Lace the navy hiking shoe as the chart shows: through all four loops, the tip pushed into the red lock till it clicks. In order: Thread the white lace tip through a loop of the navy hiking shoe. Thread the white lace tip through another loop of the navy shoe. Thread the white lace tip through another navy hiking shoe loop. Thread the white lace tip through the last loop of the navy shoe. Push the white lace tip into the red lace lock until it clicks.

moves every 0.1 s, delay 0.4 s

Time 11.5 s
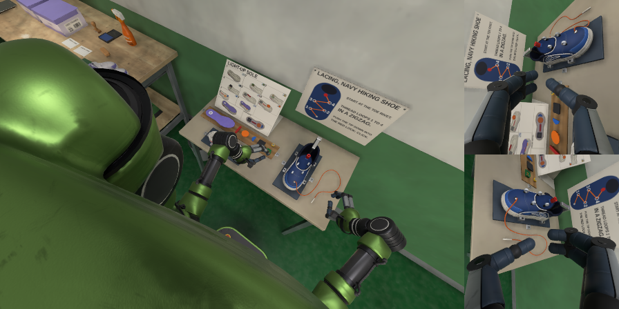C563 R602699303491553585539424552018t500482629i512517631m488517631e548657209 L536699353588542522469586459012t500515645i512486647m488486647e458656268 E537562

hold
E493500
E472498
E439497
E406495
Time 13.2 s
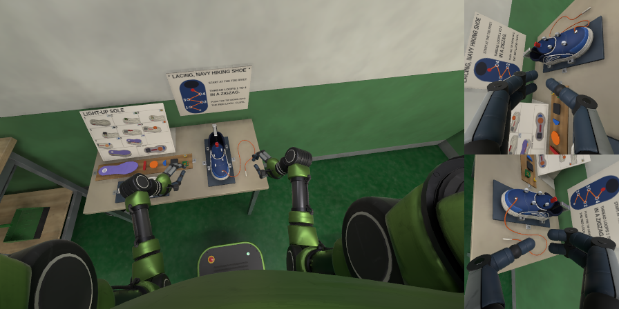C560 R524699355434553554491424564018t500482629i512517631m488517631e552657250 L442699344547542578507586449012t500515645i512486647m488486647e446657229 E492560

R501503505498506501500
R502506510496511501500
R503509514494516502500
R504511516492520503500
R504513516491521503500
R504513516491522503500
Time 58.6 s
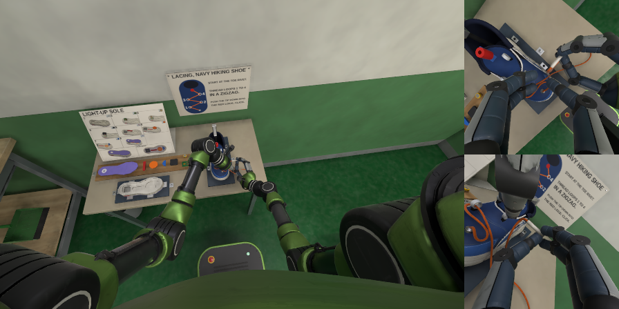C560 R507719366462502592564429528000t500493646i512507646m488502645e553657249 L493715362512590543574521436013t500516646i512485646m488486647e450652267 E492560

L504503501
hold
L500501499
hold
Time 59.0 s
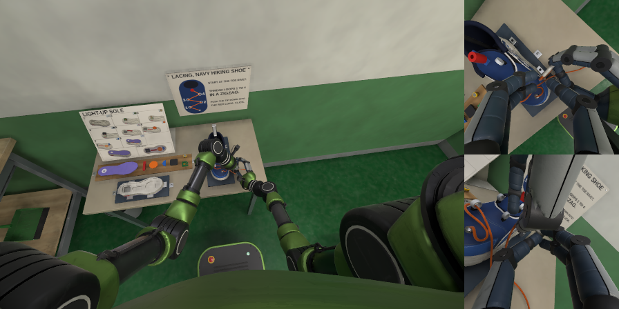C560 R507719366462502592564429528000t500493646i512507646m488502645e552657249 L497716363509590543576522439013t500516646i512485646m488486647e452652268 E492560

hold
hold
Lt500494499i500504500m500505500
hold
Lt500494500i500504500m500505500
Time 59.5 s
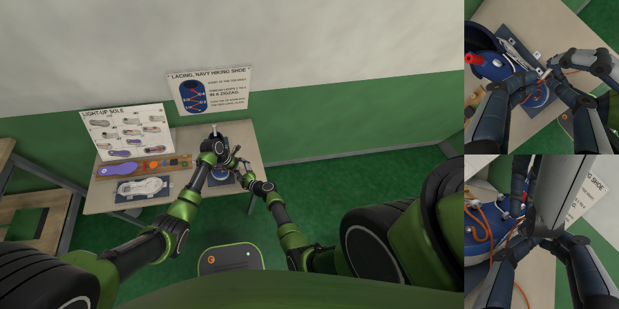C560 R507719366462502592564429528000t500493646i512507646m488502645e553657249 L498717363509590543576522439013t500516646i512485646m488486647e453652269 E492560

Lt500496500i500505500m500505500
Lt500496500m500505500
Lt500495500i500505500m500505500
Lt500500501i500500499m500506500
Lt500501500m500506500
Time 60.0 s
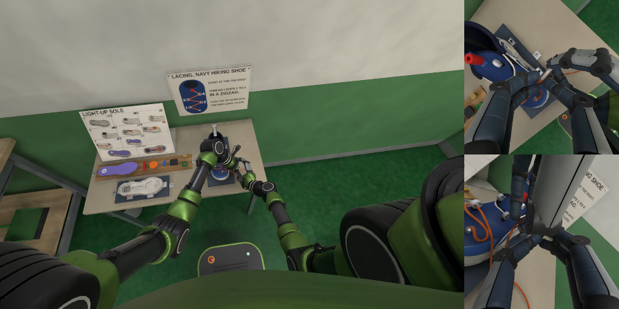C560 R507719366462502592564429528000t500493646i512507646m488502645e553657249 L498717363509590543576522439001t500509645i512490646m488491647e453652268 E492560

Lt500494497i500506498m500504498
Lt500488495i500510497m500506496
Lt500485493i500512496m500508495
hold
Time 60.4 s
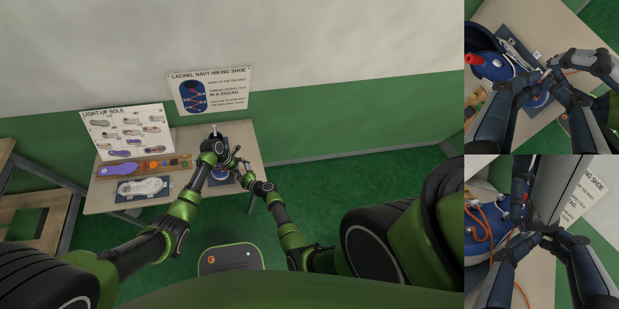C560 R507719366462502592564429528000t500493646i512507646m488502645e553657249 L498717363509590543576522439000t500509646i512491646m488498647e453652268 E492560

hold
Rt500503499i500496499
Rt500499500i500499500
Rt500498500i500501500m500502500
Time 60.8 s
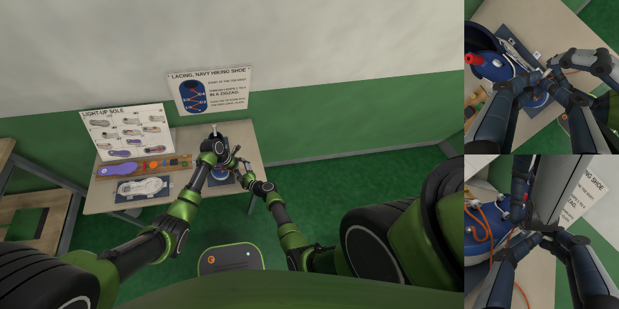C560 R507719366462502592564429528000t500493646i512507646m488502645e553657249 L498717363509590543576522439000t500505645i512492647m488499646e453652268 E492560

Rt500497500i500502499m500503500
Rt500496500i500504499m500505500
Rt500493500i500507500m500508501
Rm500508502
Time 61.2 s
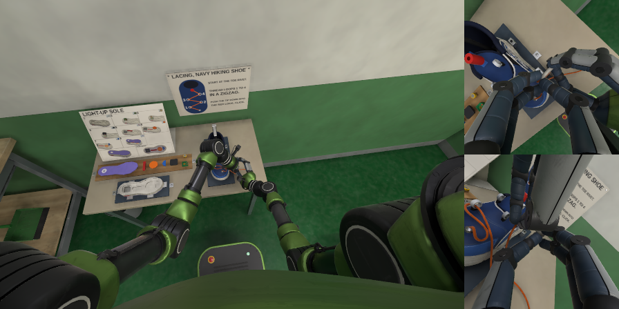C560 R507719366462502592564429528000t500492646i512508647m488502645e553657249 L498717363509590543576522439000t500505645i512492647m488499646e453652268 E492560

Ri500503501m500507502
Rt500499500m500505501
hold
R501499498 L499499499
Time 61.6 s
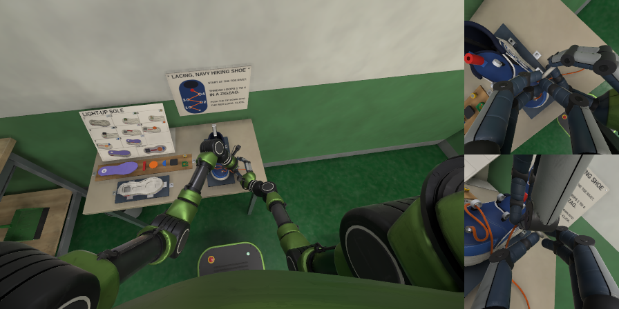C560 R507719366462502592564429528010t500485646i512514646m488510646e553657249 L498717363509590543576522439000t500505645i512492647m488499646e453652268 E492560

R504499498 L498499499
R507499497 L495499499500500501500
R510499497498499500500 L491499498
R508499497495497501500 L488500498499499502500
R503500499490494501500 L485500499498497503500
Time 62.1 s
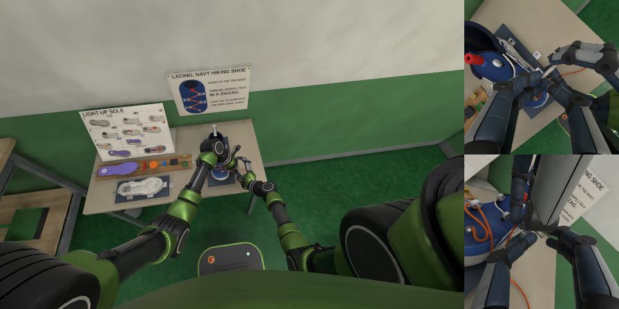C560 R507719366462502592564429528013t500484646i512515647m488514646e553657249 L498717363509590543576522439000t500505645i512492647m488499646e453652268 E492560

R497500501485492501500 L483500500497497504500
R493500504482490501500 L482500501496496505500
R490500505480489501500 L482501501495496506500
R490500506479489501500 L481501500495496507500
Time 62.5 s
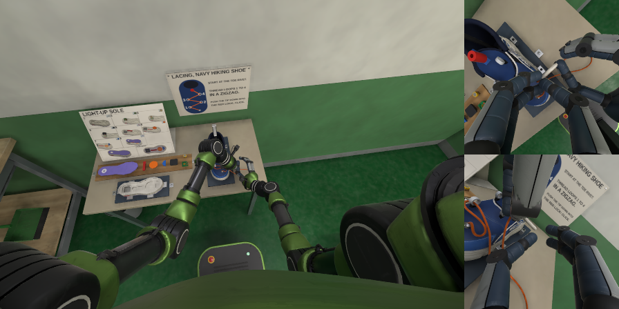C560 R510719366460505591564430532013t500484646i512515647m488514646e552657248 L495717363507590543576523439000t500505645i512492647m488499646e452652268 E492560

R489501506479489501500 L481501500495496506500
R489501506479489501500 L481500500496496506500
R489500506479489501500 L482500501496496506500
R489500506479489502500 L482501501496496506500
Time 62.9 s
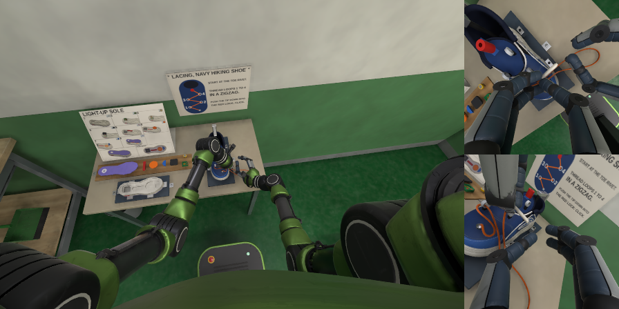C560 R507720367450522583560440553013t500484646i512515647m488514646e552657254 L489717364500592538577524441000t500505645i512492647m488499646e452651270 E492560

R489501506479489502500 L483503502496497506500
R488503506479489502500 L484505503497497505500
R488504506480488501500 L487507506498498503500
R488506506480489501500 L491509508
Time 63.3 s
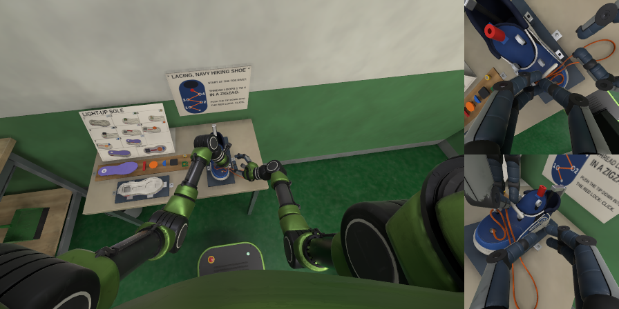C560 R504721369439540569553456573013t500484646i512515647m488514646e551656265 L482718364492594534578527444000t500505645i512492647m488499646e451650272 E492560

R490506505482490501500 L494510508
R493505504486492501500 L496508506
R495503501491495500500 L498505503
L499502501
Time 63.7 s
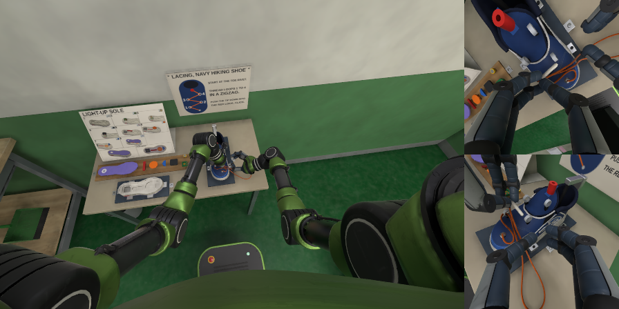C560 R499723371430555546542480588013t500484646i512515647m488514646e550653282 L477720366486595530579529445000t500505645i512492647m488499646e451649276 E492560

hold
hold
hold
R500499500
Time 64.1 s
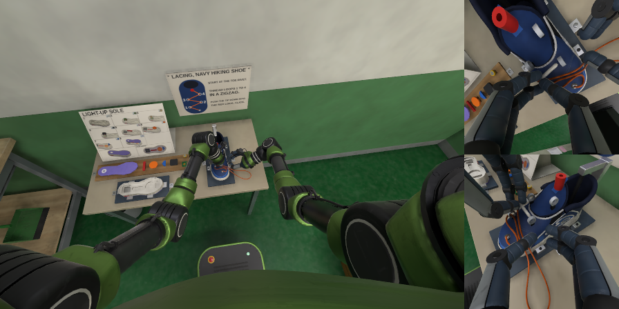C560 R497725371427559534536491593013t500484646i512515647m488514646e549648293 L476723367486595529579529445000t500505645i512492647m488499646e452648277 E492560

L499500499500500501500
R499499500 L500499499
L501499498499500502500
R497499498 L503498498499500502500
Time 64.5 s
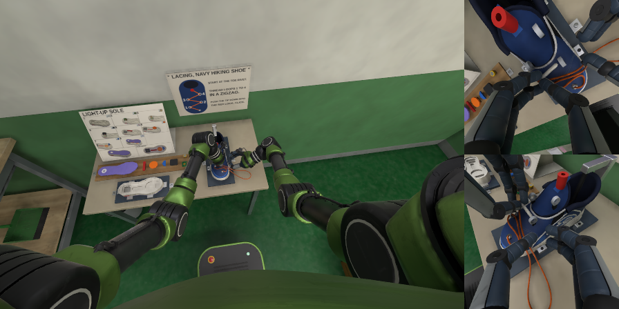C560 R497725372427560533536492593013t500484646i512515647m488514646e549648294 L476723368486594530579529445000t500505645i512492647m488499646e451648278 E492560

R497500498 L504499497498501503500
R496500498 L506499498
R496500498 L507500500499502500500
R495500498500500501500 L507501501500502498500
